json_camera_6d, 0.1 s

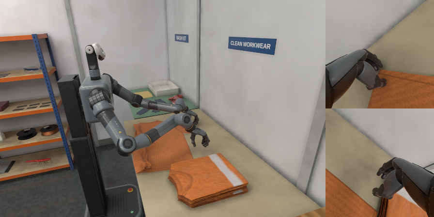R 228 221 1252, 7 92 37, 97 -14 18, 40, tips 17 18 123, 26 75 125, 6 75 125, -15 75 121. L 255 127 1687, 8 92 38, -96 17 -23, 35, tips 17 -21 123, 26 -73 124, 6 -73 124, -15 -73 121. Base. Camera 791, -6 -92 -38
{"right": {"position": [0.228, 0.221, 1.252], "rotation": [-0.222, -0.352, 0.909, 0.973, -0.145, 0.181], "gripper": 0.040, "thumb": [0.017, 0.018, 0.123], "index": [0.026, 0.075, 0.125], "middle": [0.006, 0.075, 0.125], "ring": [-0.015, 0.075, 0.121]}, "left": {"position": [0.255, 0.127, 1.687], "rotation": [0.280, 0.343, -0.896, -0.957, 0.175, -0.232], "gripper": 0.035, "thumb": [0.017, -0.021, 0.123], "index": [0.026, -0.073, 0.124], "middle": [0.006, -0.073, 0.124], "ring": [-0.015, -0.073, 0.121]}, "base": [0.000, 0.000, 0.000]}

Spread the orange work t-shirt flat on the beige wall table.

{"right": {"position": [0.228, 0.221, 1.252], "rotation": [-0.222, -0.352, 0.909, 0.973, -0.144, 0.181], "gripper": 0.040, "thumb": [0.017, 0.018, 0.123], "index": [0.026, 0.075, 0.124], "middle": [0.006, 0.075, 0.125], "ring": [-0.015, 0.075, 0.122]}, "left": {"position": [0.253, 0.128, 1.687], "rotation": [0.280, 0.343, -0.896, -0.957, 0.177, -0.231], "gripper": 0.028, "thumb": [0.017, -0.025, 0.123], "index": [0.026, -0.071, 0.124], "middle": [0.006, -0.068, 0.124], "ring": [-0.015, -0.068, 0.121]}, "base": [0.000, 0.000, 0.000]}
